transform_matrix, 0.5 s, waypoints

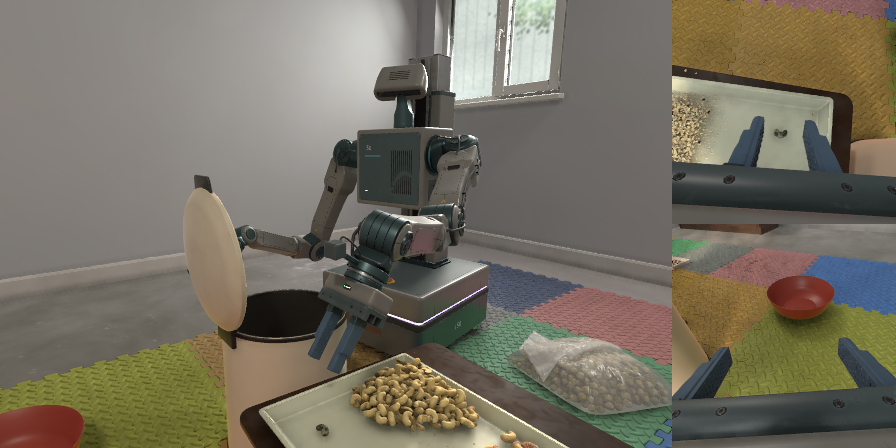R 692 -285 346, 88 29 -38, 33 -94 3, 110. L 889 448 417, 56 -9 -82, -15 -99 0, 40. Camera 1281 846 725, -71 -68 -18, -69 72 0
right matrix: 0.353 0.327 0.877 0.692 0.150 -0.945 0.292 -0.285 0.924 0.028 -0.382 0.346; gripper: 0.110
left matrix: 0.812 -0.150 0.563 0.889 -0.122 -0.989 -0.088 0.448 0.570 0.003 -0.821 0.417; gripper: 0.040

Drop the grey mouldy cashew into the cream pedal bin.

right matrix: 0.353 0.327 0.877 0.693 0.149 -0.945 0.292 -0.285 0.924 0.028 -0.382 0.293
left matrix: 0.812 -0.150 0.563 0.890 -0.122 -0.989 -0.088 0.448 0.570 0.003 -0.821 0.364
